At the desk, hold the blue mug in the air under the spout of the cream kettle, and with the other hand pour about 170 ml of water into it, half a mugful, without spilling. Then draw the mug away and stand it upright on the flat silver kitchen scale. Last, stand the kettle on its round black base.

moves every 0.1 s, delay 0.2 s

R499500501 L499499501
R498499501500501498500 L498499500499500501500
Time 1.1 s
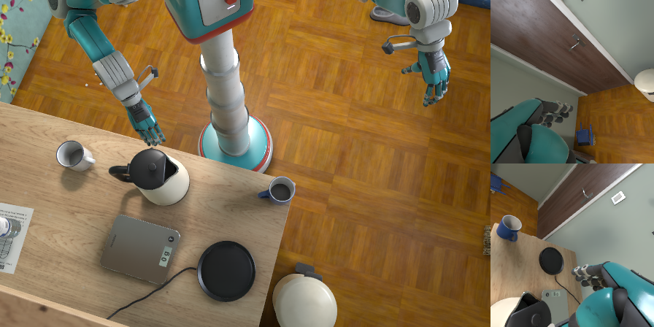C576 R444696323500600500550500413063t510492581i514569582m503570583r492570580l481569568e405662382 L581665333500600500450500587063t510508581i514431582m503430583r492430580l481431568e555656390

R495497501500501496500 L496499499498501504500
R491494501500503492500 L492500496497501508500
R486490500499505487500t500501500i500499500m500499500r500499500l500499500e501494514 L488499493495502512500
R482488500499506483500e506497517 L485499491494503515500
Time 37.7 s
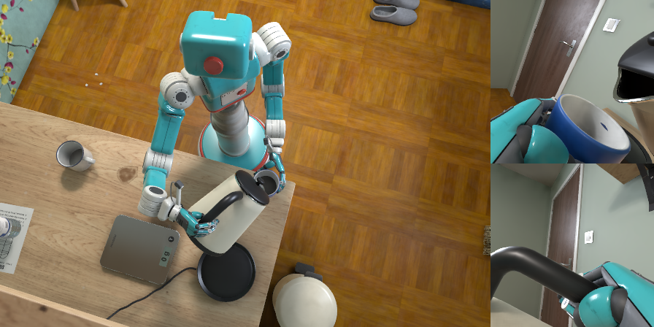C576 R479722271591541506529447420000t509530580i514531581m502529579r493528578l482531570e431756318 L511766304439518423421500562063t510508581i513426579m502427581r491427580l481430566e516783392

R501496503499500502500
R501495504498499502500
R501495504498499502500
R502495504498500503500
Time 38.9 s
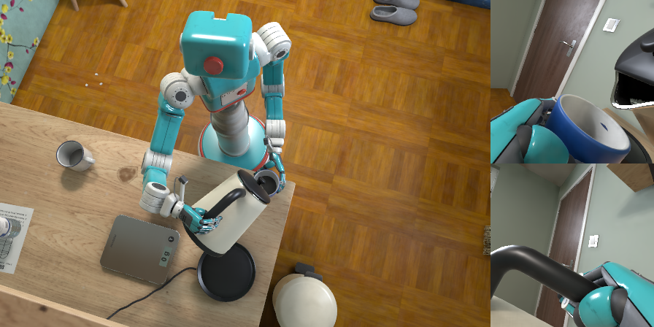C576 R481720272588548503534443425000t509530580i514531581m502529579r493528578l482531570e431754317 L511766304439518423421500562063t510508581i513426579m502427581r492427580l481430566e516783392

R502494505499500503500
R502494504499500503500
R501494504499500502500
R501494504499500501500
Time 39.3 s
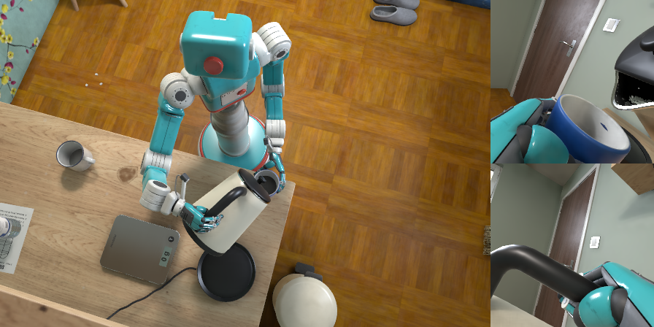C576 R482719273586551502536442426000t509530579i514531582m502529579r493528578l482532570e431753316 L511766304439518423421500562063t510508581i513426579m502427581r492427580l481430566e516783392

hold
R500496503500500501500
hold
R499496502500500501500
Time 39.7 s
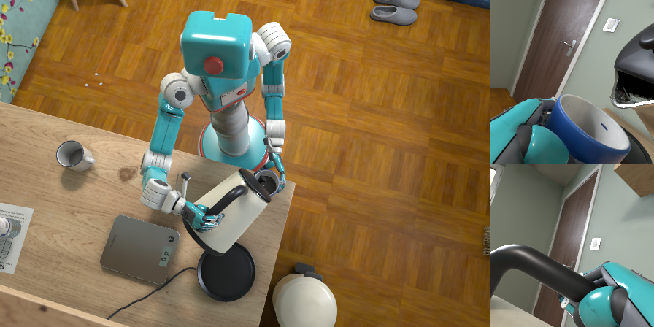C576 R482718274586551501536442427000t510530579i514531582m502529579r493528578l482532570e431752316 L511766304439518423421500562063t510508581i513426579m502427581r492427580l481430566e516783392

hold
R500497503
R500497503
Rl500499500
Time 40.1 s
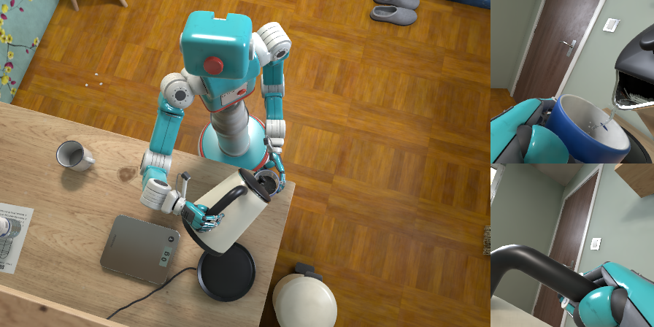C576 R482718274586552501536442427000t510530579i514531582m502529579r493528578l482532570e431752316 L511766304439518423421500562063t510508581i513426579m502427581r492427580l481430566e516783392

hold
hold
hold
hold
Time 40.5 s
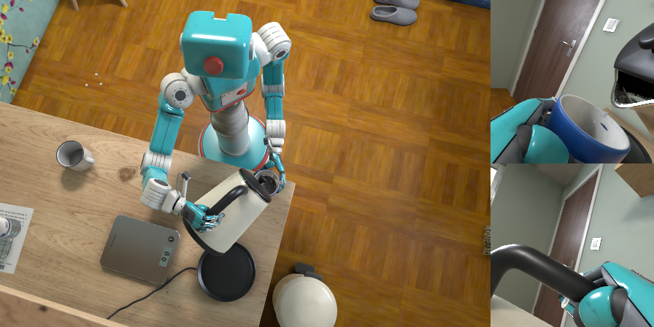C576 R482718274586552501536442428000t510530579i514531582m502529579r493528578l481531571e431752316 L511766304439518423421500562063t510508581i513426579m502427581r492427580l481430566e516783392

Lm502516501r499516503
hold
hold
Rl502498500
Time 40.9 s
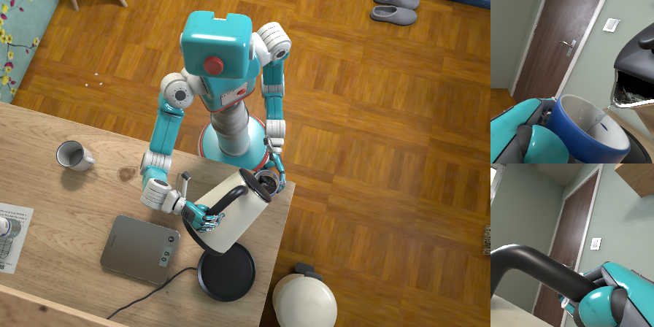C576 R482718274586552501536442427000t510530579i514531582m502529579r493528578l481531571e431752316 L511766304439518423421500562063t510508581i513426579m502427581r491427580l481430566e516783392

hold
Rt509527481i498484491r500499499l501499500
hold
hold
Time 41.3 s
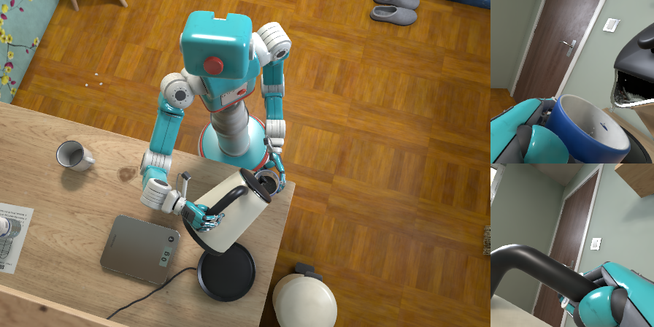C576 R482718274586552501536442428000t510530579i514531582m502529579r493527578l481531571e431752316 L511766304439518423421500562063t510508581i513426579m502427581r491427580l481430566e516783392

hold
hold
hold
hold
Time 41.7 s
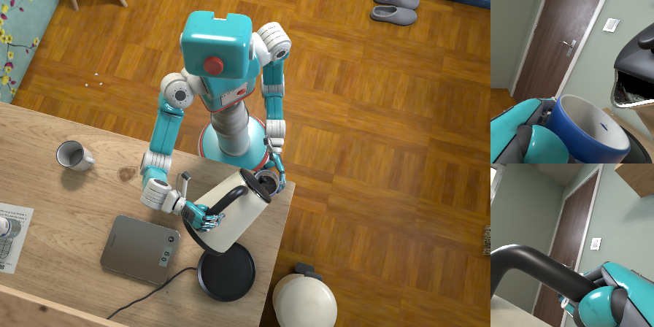C576 R482718274586552501536442428000t510530580i514532582m502529579r493527577l481531571e431752316 L511766304439518423421500562063t510508581i513426579m502427581r491427580l481430566e516783392

hold
Ri498483490l502498499
hold
hold
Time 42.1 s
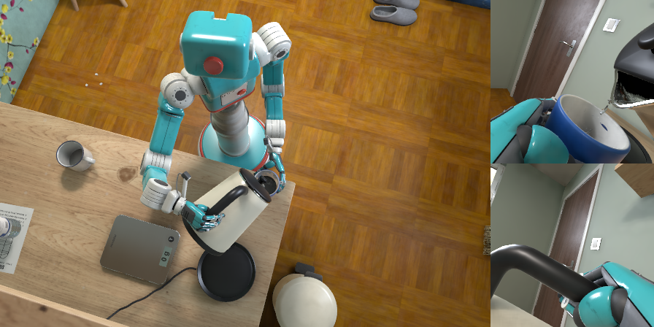C576 R482718274586552501536442428000t510530580i514532582m502529579r493527577l481531571e431752316 L511766304439518423421500562063t510508581i513426579m502427581r491427580l481430566e516783392

hold
hold
hold
hold
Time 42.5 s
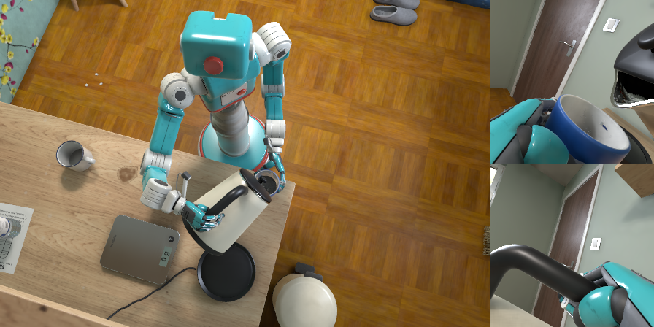C576 R482718274586552501536442428000t510530580i514532582m502529579r493527577l482530571e431752316 L511766304439518423421500562063t510508581i513426579m502427581r491427580l481430566e516783392

hold
hold
hold
hold
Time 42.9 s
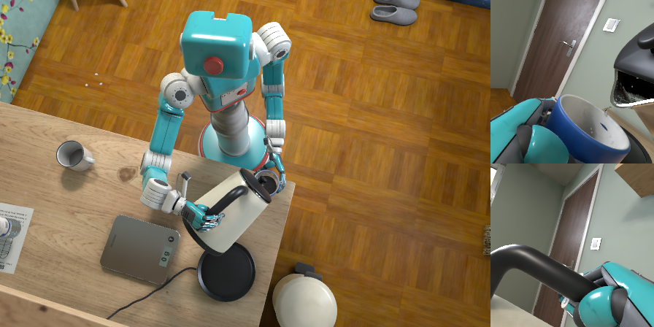C576 R482718274586552501536442428000t510530580i514532582m502529579r493527577l482530571e431752316 L511766304439518423421500562063t510508581i513426579m502427581r491427580l481430566e516783392

hold
Lt498466499i502517504r501516503
hold
Rt508527482
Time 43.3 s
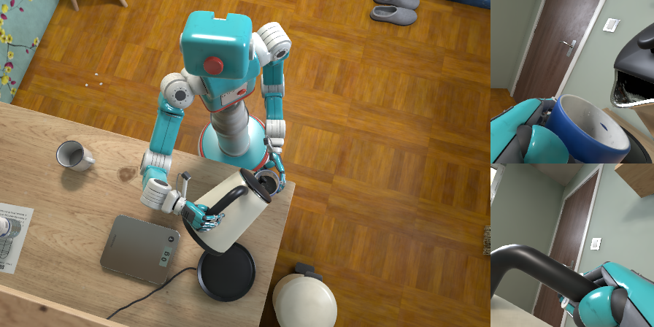C576 R482718274586552501536442428000t510530580i514532582m502529579r493527577l482530571e431752316 L511766304439518423421500562063t510508581i513426579m502427581r491427580l481430566e516783392

hold
hold
hold
hold
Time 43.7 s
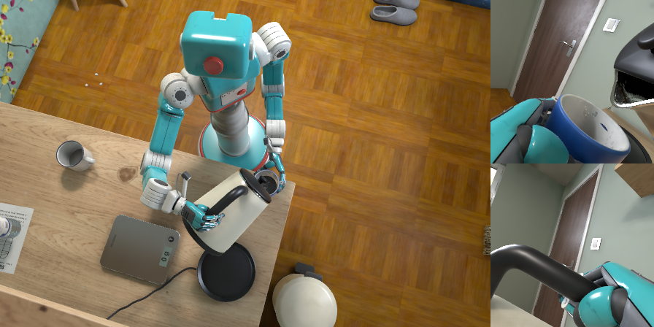C576 R482718274586552501536442428000t509530580i514532582m502529579r493527577l482530571e431752316 L511766304439518423421500562063t509508581i514426579m503427581r492427580l481430566e516783392

hold
Lt500467499i500517504
hold
hold
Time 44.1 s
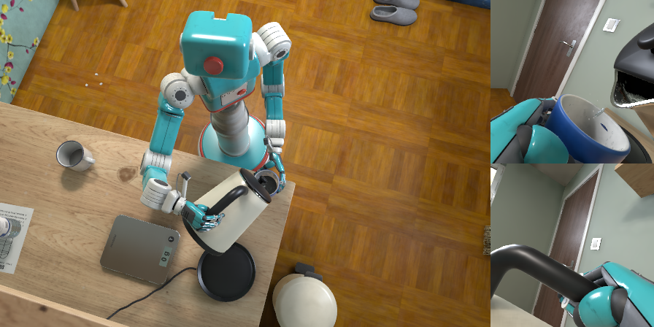C576 R482718274586552501536442428000t509530580i514532582m502529579r493527577l482530571e431752316 L511766304439518423421500562063t509508581i514426579m503427581r492427580l481430566e516783392

hold
Ri498483490l500499500
Lt501467499
hold
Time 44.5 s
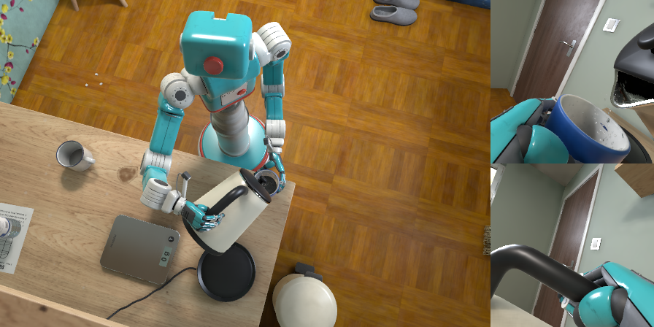C576 R482718274586552501536442428000t509530580i514532582m502529579r493527577l482530571e431752316 L511766304439518423421500562063t509508581i513426579m503427581r492427580l481430566e516783392

hold
hold
hold
hold
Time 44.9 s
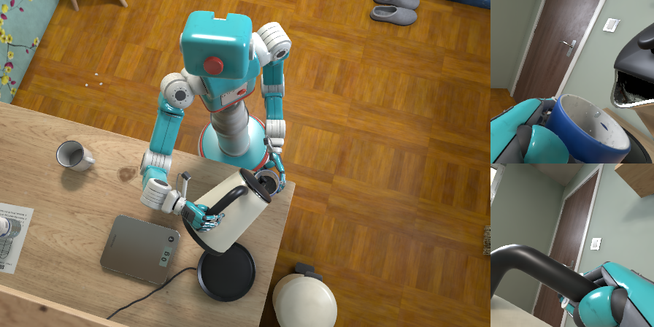C576 R482718274586552501536442428000t509530580i514532582m502529579r493527577l481531571e431752316 L511766304439518423421500562063t510509581i513426579m503427581r491427580l481430566e516783392

hold
hold
hold
hold
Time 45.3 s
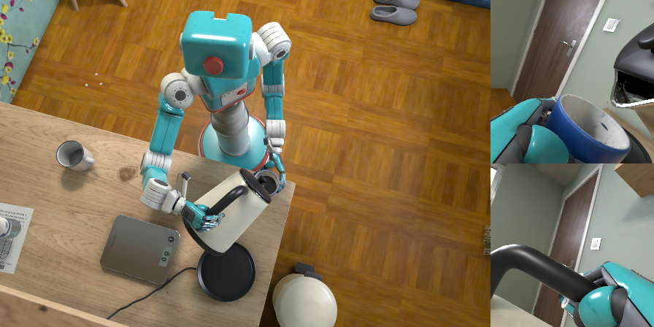C576 R482718274586552501536442428000t509530580i514532582m502529579r493527577l481531571e431752316 L511766304439518423421500562063t510509581i513426579m503427581r491428580l481430566e516783392

hold
hold
hold
hold
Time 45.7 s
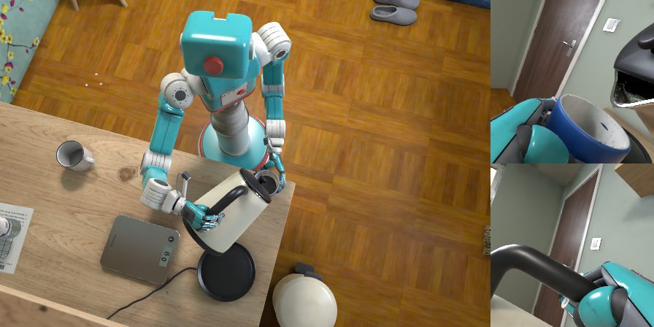C576 R482718274586552501536442428000t509530580i514532582m502529579r493527577l481531571e431752316 L511766304439518423421500562063t510509581i513426579m503427581r491428580l481430566e516783392

hold
hold
hold
hold
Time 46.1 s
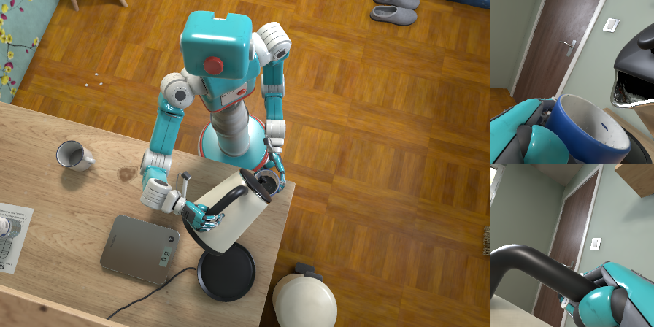C576 R482718274586552501536442428000t509530580i514532582m502529579r493527577l481531571e431752316 L511766304439518423421500562063t510509581i513426579m503427581r491428580l481430566e516783392

hold
hold
hold
R500496503500500501500 Lt499466499
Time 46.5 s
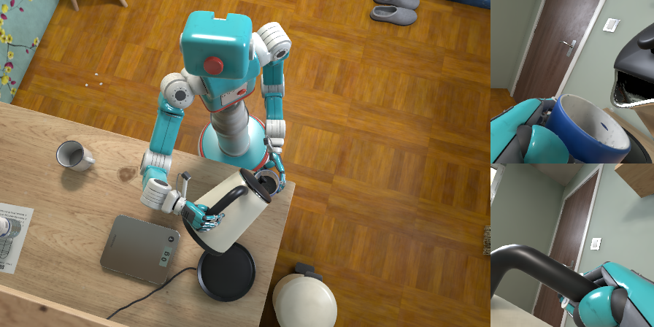C576 R482718274586552501536442428000t509530580i514532582m502529579r493527577l481531571e431752316 L511766304439518423421500562063t510509581i513426579m503427581r491428580l481430566e516783392

Rl502498499
R501496503499500502500
R501495504499499503500
R501495504499499502500
